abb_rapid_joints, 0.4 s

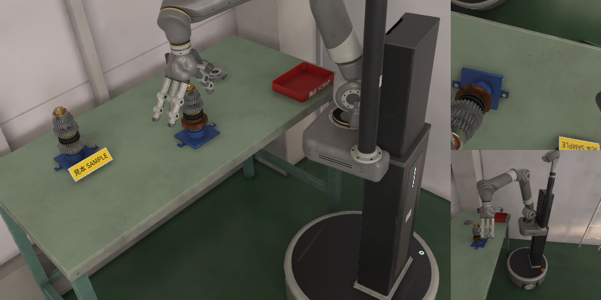R joints -25 12 23 91 -32 93 -69, 420 354 256, 0 0 -100, 0 100 0, 152, tips 0 -93 176, 30 122 159, 0 90 178, -30 122 159. Torso joints 671. Base. Camera -527 1307 1094, 52 -59 -61, -80 -59 -11
MoveAbsJ [-25.2,11.8,22.7,91.5,-32.3,92.8,-69.3], vmax, fine, tool0;
g_MoveTo 152.3;
Set_thumb [0.0,-92.9,175.8];
Set_index [30.3,122.2,159.1];
Set_middle [0.0,90.2,178.2];
Set_ring [-30.3,122.2,159.1];
Set_torso [671.1];
Set_base [0.0,0.0,0.0];

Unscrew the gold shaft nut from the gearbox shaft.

MoveAbsJ [-24.7,11.8,21.5,90.8,-32.4,93.5,-64.8], vmax, fine, tool0;
g_MoveTo 136.6;
Set_thumb [0.0,-80.2,176.0];
Set_index [30.3,124.3,157.2];
Set_middle [0.0,77.9,178.2];
Set_ring [-30.3,124.3,157.2];
Set_base [0.2,0.0,0.0];
